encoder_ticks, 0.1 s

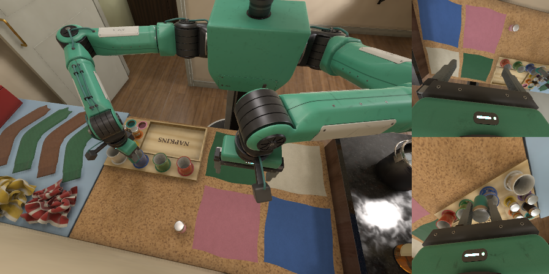R joints 108 74 -114 116 91 -81 62, 493 -406 152, 1 0 -100, -35 -94 0, 35. L joints 112 16 -91 85 -69 97 -110, 578 3 375, 0 0 -100, 0 -100 0, 110. Torso joints 625. Base. Camera 762 -43 817, -51 -12 -85, -18 98 -3
3272,2884,752,3364,3080,1123,2750,35,3323,2233,1018,3017,1259,3154,798,110,625,0,0,2048

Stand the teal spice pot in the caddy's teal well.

3277,2970,759,3418,3061,1095,2725,32,3323,2233,1018,3017,1259,3154,798,110,625,0,0,2048
